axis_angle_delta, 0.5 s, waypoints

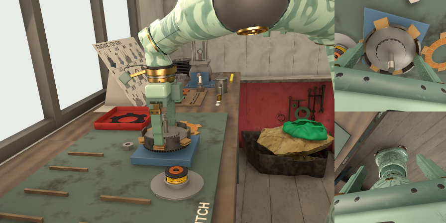R 407 -64 1023, 0 0 -100, 0 -100 0, 110. L 412 470 836, 0 1 -100, 52 -85 -1, 110. Base. Camera -60 895 1081, 70 -65 -30, -69 -72 -7

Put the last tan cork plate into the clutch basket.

right position: 0.0 0.0 0.0
left position: 2.2 -1.3 5.3; rotation: 0.05 -0.03 1.00 5.4; gripper: 9.0
base: 0.0 0.0 0.0
